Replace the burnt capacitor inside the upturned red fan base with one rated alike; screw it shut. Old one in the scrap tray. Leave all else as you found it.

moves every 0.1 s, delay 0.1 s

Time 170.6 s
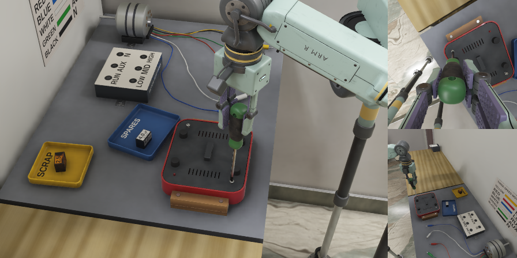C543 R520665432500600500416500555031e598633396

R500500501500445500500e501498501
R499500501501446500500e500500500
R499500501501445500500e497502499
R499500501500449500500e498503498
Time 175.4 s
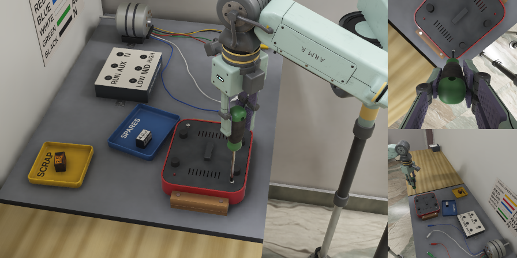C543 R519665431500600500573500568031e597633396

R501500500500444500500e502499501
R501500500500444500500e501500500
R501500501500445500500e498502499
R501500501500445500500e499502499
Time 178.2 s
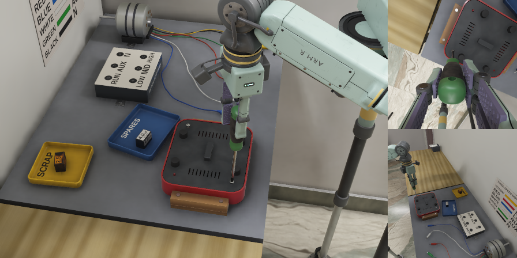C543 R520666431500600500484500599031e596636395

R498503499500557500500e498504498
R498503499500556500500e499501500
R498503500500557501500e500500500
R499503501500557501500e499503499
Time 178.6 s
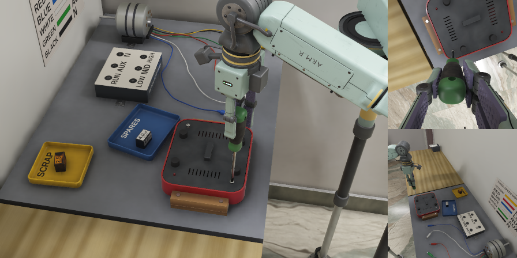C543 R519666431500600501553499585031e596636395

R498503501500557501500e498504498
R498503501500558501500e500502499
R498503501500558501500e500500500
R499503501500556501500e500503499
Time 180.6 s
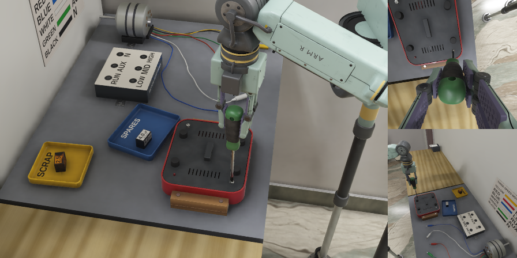C543 R519665431500600500597500474031e597633396

R501500499500445500500e502499500
R501500499500445500500e502500500
R501500500500445500500e502499501
R501500500500444500500e501499501
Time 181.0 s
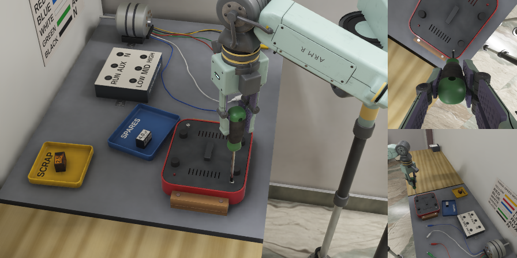C543 R519665431500600500586500552031e597633396

R501500500500446500500e502499500
R501500500500446500500e502500500
R502500500500445500500e503499501
R501500501500445500500e503500500
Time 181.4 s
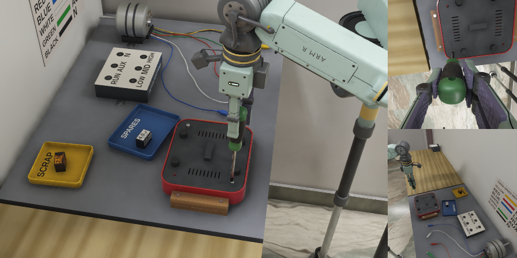C543 R520665431500600500522500598031e598633396

R501500501500445500500e501503498
R501500501500444500500e499502499
R500500501500444500500e500500500
R500500501500444500500e501498501
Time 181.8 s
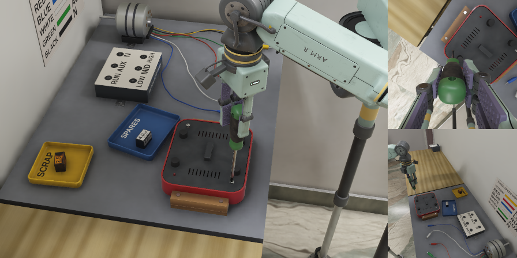C543 R520666431500600500445500583031e598633396

R500500502500446500500e500499500
R500500502500445500500e498502499
R500500501500445500500e498502499
R499500501500444500500e499500500
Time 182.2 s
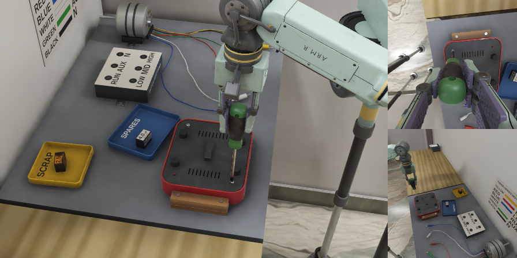C543 R520665432500600500402500518031e598633396

R499500501500445500500e500498501
R499500501500448500500e497502499
R499502500500467500500
R499504500500491500500
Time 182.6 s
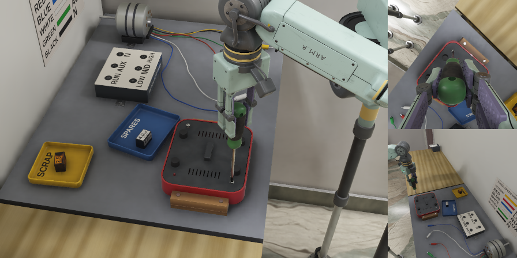C543 R520666432500600500418500443031e598633396

R500504500500521500500e500504498
R501503499500543500500e499506497
R501503499500555500500e497511495
R501503499500556500500e498509496
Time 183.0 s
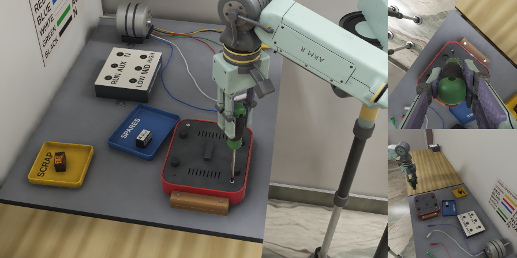C543 R520666432500600500408500460031e597634396

R500503498500557500500e503502499
R500503498500557500500e504499500
R500503498500557501500e502503499
R500503498500556501500e500505498
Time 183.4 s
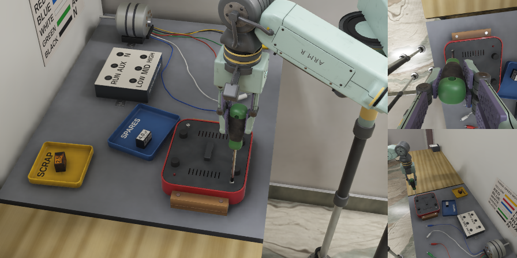C543 R520666432500600500408500539031e597636395

R499503499500556501500e501503499
R499503499499556501500e503497502
R499503499499557501500e503498501
R498503499500558501500e500502499
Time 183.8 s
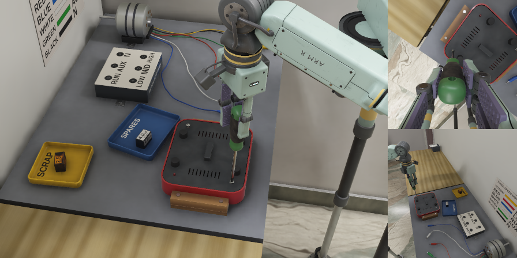C543 R520666431500600500464500593031e597636395

R498503499500558500500e498504498
R498503499500557500500e499501500
R498503499500557501500e501501500
R498503500500556501500e500503499
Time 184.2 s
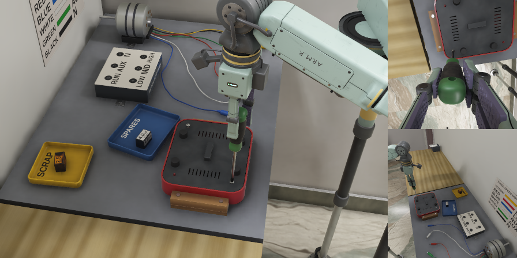C543 R519666431501600500544500590031e596636395

R498503500500557501500e498504498
R498503501500557501500e500502499
R499503501500557501500e501501500
R499503501500557501500e500503499
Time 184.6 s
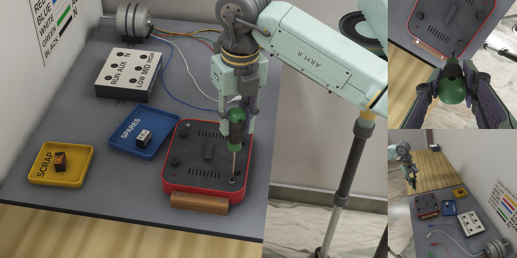C543 R519666431500600500596499530031e595636395

R499503501500557501500e499504498
R499503501500557500500e500502499
R499503501500557501500e501501500
R500503501500553501500e503499501
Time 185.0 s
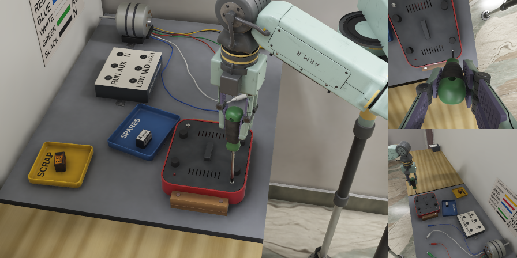C543 R519666432500600500587500451031e595637394

R500503501500535501500e503498501
hold
R499503500500503500500
hold
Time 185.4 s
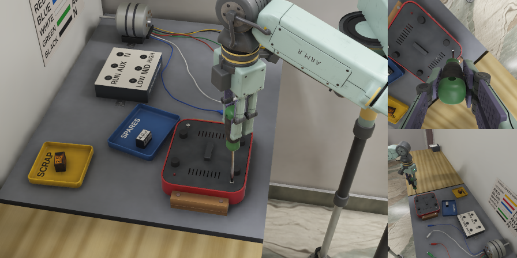C543 R519666432500600500553500415031e595636395

hold
R500500500500498501500
R500498500500492501500
R499498499500474500500e506490505
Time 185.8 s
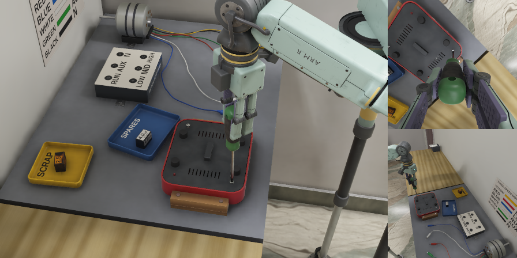C543 R519666432500600500554500416031e595636395

R499498499500456500500e505492504
R500499499500446501500e504497502
R500500499500446501500e502500500
R500500498500445500500e499504498
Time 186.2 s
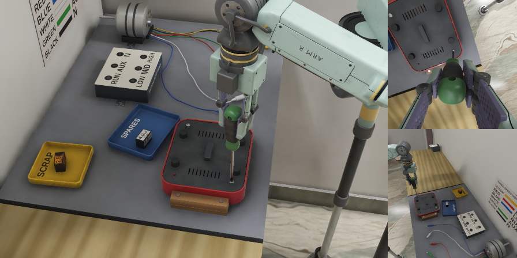C543 R519666432500600500590500456031e597633396

R500500499500444500500e499504498
R501500499500446500500e501502499
R501500499500445501500e503500500
R502500499500444501500e503500500
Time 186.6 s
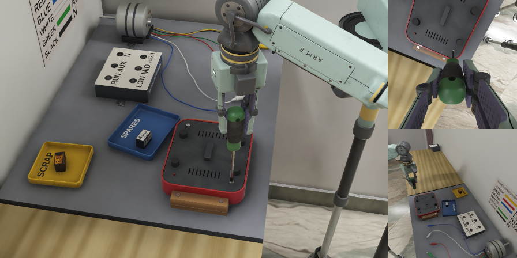C543 R519666431500600500594500534031e597633396

R501500500501445500500e503500500
R501500500501445500500e502499501
R501500501500445500500e502499501
R501500501500445500500e502500500
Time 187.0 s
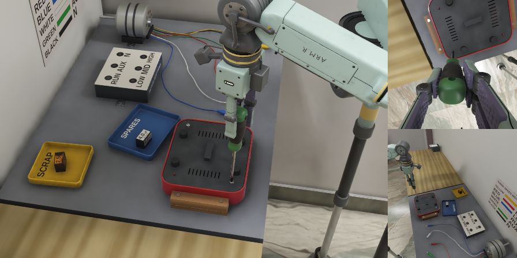C543 R519666431500600500540500591031e598633396

R501500500500444500500e502499500
R501501500500445500500e500502499
R501501501500445500500e499503499
R501500502500445500500e500501500
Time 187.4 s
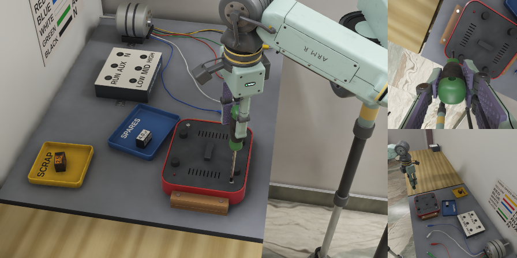C543 R520666431500600500462500592031e598633396

R500500501500445500500e500499500
R500500501500445500500e501498501
R500500501500444500500e498501499
R500500501500445500500e497502499
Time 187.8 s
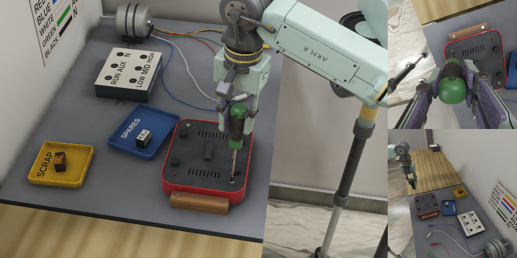C543 R520666432500600500407500537031e598633396

R499500501500445500500e498500500
R499501501500445500500e499498501
R499501501500448500500e498500500
R499502501500468500500
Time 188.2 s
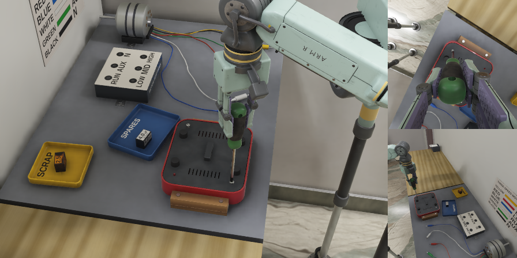C543 R520666432500600500409500458031e598633396

R499504500500492500500
R500504500500521500500e500503499
R501504499500543500500e497509496
R501503499500554500500e497510495
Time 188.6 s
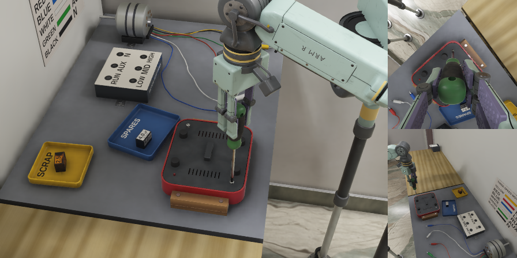C543 R520666432500600500417500444031e597633396

R501503498500557500500e500506497
R500503498500557500500e502502499
R500503498500557500500e500503499
R500503499499557500500e499505498
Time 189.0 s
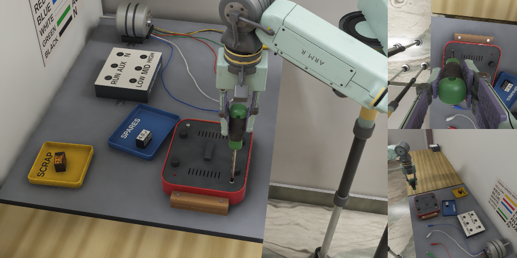C543 R520666432500600501402500519031e597636395

R500503499499557501500e501503499
R499503498500558501500e503502499
R499503498500557500500e503498501
R498503498500557500500e501500500
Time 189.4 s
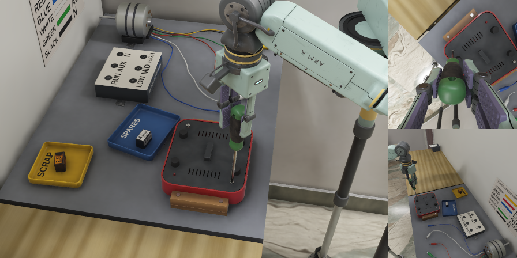C543 R520666431500600500446500584031e596636395

R499503499499556501500e500502499
R498503499500558501500e501502499
R498503499500557501500e501501500
R498503500500558501500e499503499
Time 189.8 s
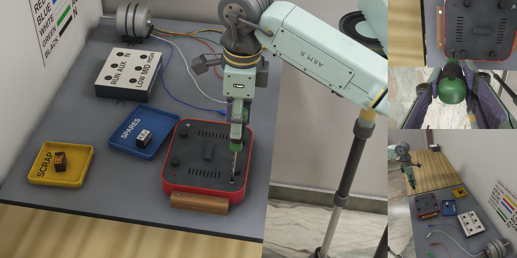C543 R520666431500600500515500599031e596636395

R498503500499557501500e498504498
R498503500500558501500e500502499
R498503500500557501500e501500500
R498503501500558501500e500502499
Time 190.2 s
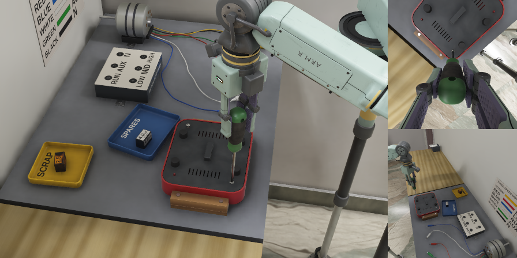C543 R519666431500600500587500549031e595637395

R498503501500557501500e498505498
R499503501500556501500e500503499
R499503501500556501500e501500500
R500503502500557501500e500503499
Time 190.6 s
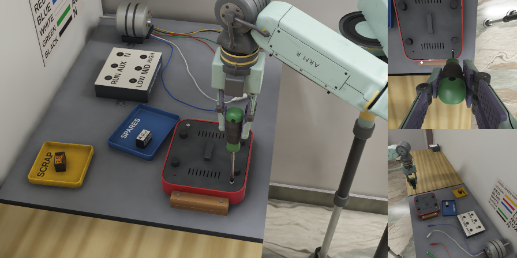C543 R519666431500600500595500469031e595637394

R500503502500554500500e500502499
R499503501500535500500
hold
hold
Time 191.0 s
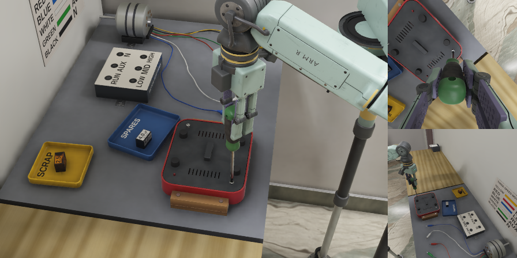C543 R519666432500600500554500416031e594637394

hold
R500500500500498501500
R500498500500492501500e507492504
R500498499500474501500
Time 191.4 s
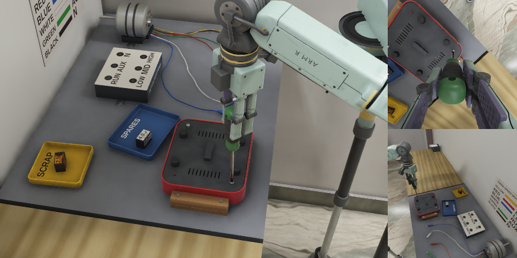C543 R519666432500600500555500416031e594637394

R500498499500456501500e509488506
R500499498500447501500e503497502
R499500498500445500500e501500500
R500500499501446500500e500500500
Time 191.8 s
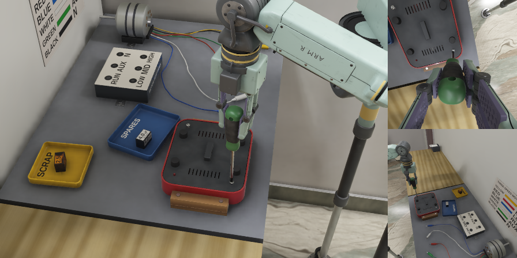C543 R519666431500600500594500466031e597633396

R501500499500446500500e499504498
R501500499500445500500e500504498
R501500499500444500500e501502499
R501500500500444500500e502499500
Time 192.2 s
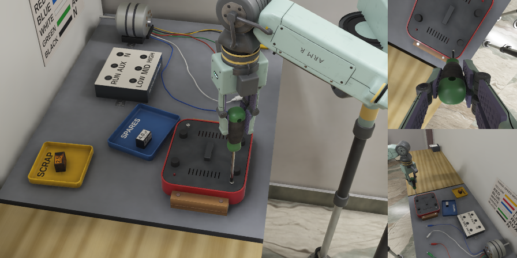C543 R519666431500600500590500543031e597634396

R501500500500444500500e502500500
R501500500500444500500e503499501
R501500500500445500500e504500500
R502500500500444501500e503499501
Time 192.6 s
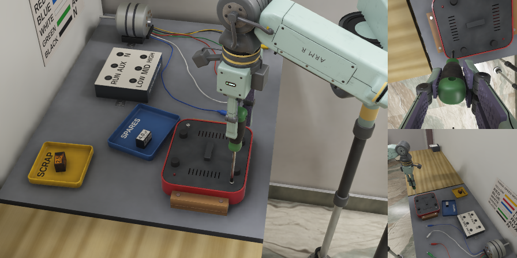C543 R519666431500600500531500595031e598633396

R501500501500445500500e502500500
R501500501500445500500e500502499
R501500501500445500500e499502499
R501500501500445500500e500501499
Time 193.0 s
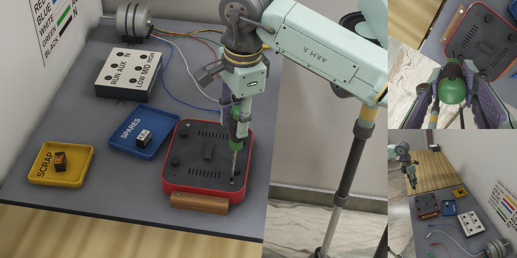C543 R520666431500600500453500589031e598633396

R500500501500444500500e500499500
R500500501500444500500e500498501
R500500501500446500500e500498501
R499500501500445500500e498501500
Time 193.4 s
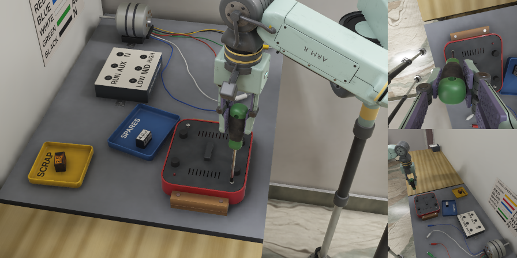C543 R520666432500600500404499528031e598633396

R499500501500444500500e497502499
R499500501500444500500e498500500
R499501501500448500500e500497501
R499503501500467500500
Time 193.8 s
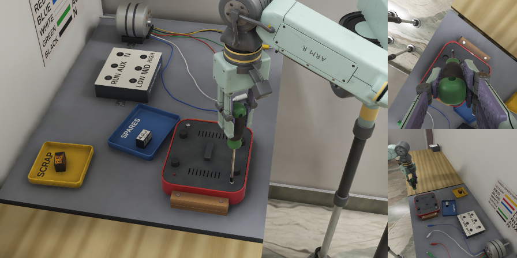C543 R520666432499600500413500450031e598633396

R500504500500491500500
R500504500500519500500e497508496
R500504499500541500500e496511495
R501503499500552500500e496513494
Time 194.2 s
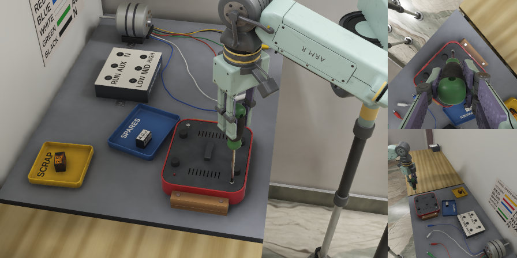C543 R520666432500600500414500450031e598633396

R501503499500555500500e499509496
R501503498500555500500e500503499
R500503498500554500500e501503499
R500503498500554500500e501504498
